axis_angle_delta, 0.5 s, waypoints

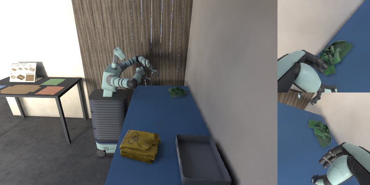R 459 -122 191, 0 0 -100, 93 36 0, 29, tips 13 18 105, 18 60 106, 3 60 106. L 551 112 201, 9 -2 -100, -99 14 -9, 40, tips 13 -13 104, 18 -66 106, 4 -66 105. Base. Camera 403 -1728 848, -3 91 -42, 100 2 -2

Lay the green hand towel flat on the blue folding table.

right position: -0.1 0.0 0.0; rotation: 0.97 -0.23 0.04 0.1; gripper: 2.9; thumb: 0.0 0.0 0.0; index: 0.0 0.0 0.0; middle: 0.0 0.0 0.0
left position: -0.1 0.0 0.0; rotation: 0.91 -0.40 0.09 0.1; gripper: 4.0; thumb: 0.0 0.0 0.0
base: 0.2 5.8 0.9
